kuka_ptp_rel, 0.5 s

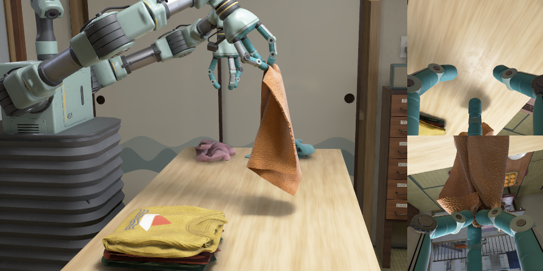R joints 115 21 -86 56 -130 103 133, 715 -182 1216, 57 0 -82, 53 77 36, 4, tips 0 -11 143, 8 5 143, -9 4 143. L joints 110 26 -83 71 -133 141 48, 563 179 1129, 1 0 -100, 57 82 0, 50, tips 0 33 146, 29 -17 147, -28 -16 147. Torso joints 323. Base. Camera 804 -1415 1290, -20 96 -20, 98 19 -3

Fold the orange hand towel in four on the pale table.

R: PTP_REL {A1 1.10, A2 1.76, A3 -0.62, A4 5.35, A5 0.33, A6 2.64, A7 1.03}
R: GRIP(6.2)
L: PTP_REL {A1 -1.86, A2 2.83, A3 2.96, A4 2.65, A5 1.63, A6 -1.78, A7 -0.60}
L: GRIP(50.4)
